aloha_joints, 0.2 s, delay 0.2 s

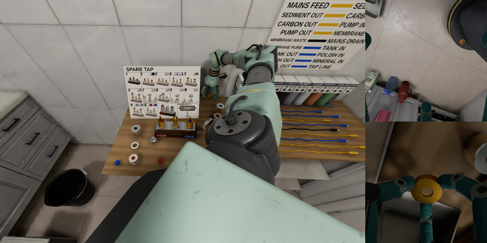R joints 55 87 -83 59 -96 77 8, 295 -738 79, 3 1 -100, -47 89 0, 36, tips 0 -25 146, 23 13 146, -23 13 146. L joints 114 77 -91 123 -122 134 -91, 344 384 338, 0 0 -100, 0 -100 0, 142, tips 0 82 147, 71 -41 147, -71 -41 147. Torso joints 402. Base. Head -57 50. Camera 65 -66 651, 34 -54 -77, -84 -54 0
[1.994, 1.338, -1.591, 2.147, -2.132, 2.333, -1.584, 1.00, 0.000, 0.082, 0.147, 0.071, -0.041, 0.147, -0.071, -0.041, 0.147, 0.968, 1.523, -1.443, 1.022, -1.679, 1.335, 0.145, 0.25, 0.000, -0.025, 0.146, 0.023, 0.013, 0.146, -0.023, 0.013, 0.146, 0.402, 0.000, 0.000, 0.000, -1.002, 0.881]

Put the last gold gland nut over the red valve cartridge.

[1.995, 1.335, -1.592, 2.143, -2.132, 2.334, -1.586, 1.00, 0.000, 0.082, 0.147, 0.071, -0.041, 0.147, -0.071, -0.041, 0.147, 1.071, 1.776, -1.482, 1.536, -1.802, 1.382, -0.505, 0.15, 0.000, -0.013, 0.141, 0.007, 0.004, 0.139, -0.006, 0.004, 0.138, 0.401, 0.000, 0.000, 0.001, -1.002, 0.881]
